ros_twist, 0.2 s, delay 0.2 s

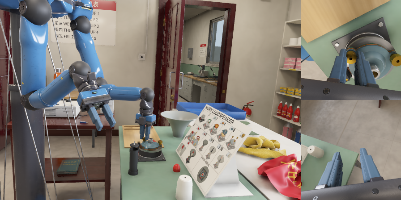R 431 -421 276, 57 -45 -69, -69 -71 -11, 35. L 505 25 84, 0 0 -100, 93 -37 0, 19. Base. Camera 641 -1115 493, -10 98 -18, 99 11 5

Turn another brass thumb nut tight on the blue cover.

right_twist: {linear: {x: 0.000, y: 0.000, z: 0.000}, angular: {x: 0.00, y: 0.00, z: 0.00}}
right_gripper: {position: 0.035}
left_twist: {linear: {x: -0.003, y: -0.001, z: -0.001}, angular: {x: 0.00, y: 0.00, z: -2.09}}
left_gripper: {position: 0.009}
cmd_vel: {linear: {x: 0.000, y: 0.000}, angular: {z: 0.00}}
